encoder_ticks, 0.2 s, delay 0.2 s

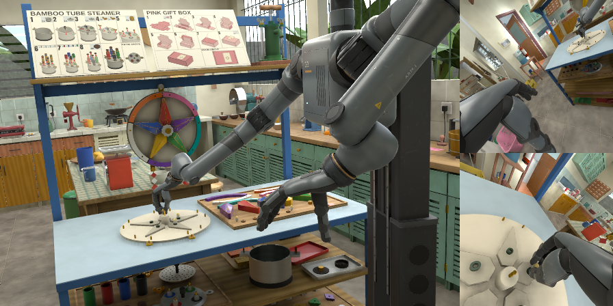R joints 24 49 -47 55 24 -35 71, 604 -526 870, 0 0 -100, 79 -61 1, 4, tips 17 38 123, 25 59 125, 6 57 124, -13 42 57. L joints 48 135 -97 134 -160 -17 -123, 300 368 1083, 18 -10 -98, -86 47 -20, 96, tips 17 13 122, 29 -106 123, 6 -107 125, -18 -107 121. Torso joints 852. Base. Camera 504 1133 1381, -11 -98 -18, -99 12 -7
2325,2606,1519,2671,2317,1645,2861,4,17,38,123,25,59,125,6,57,124,-13,42,57,2599,3579,943,3576,233,1850,649,96,17,13,122,29,-106,123,6,-107,125,-18,-107,121,852,0,0,2048

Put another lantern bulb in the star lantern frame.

2322,2581,1519,2632,2271,1675,2889,0,18,49,120,24,51,122,6,52,122,-13,43,57,2599,3579,945,3576,233,1851,650,96,17,13,122,29,-106,124,6,-107,125,-18,-107,121,852,0,0,2048
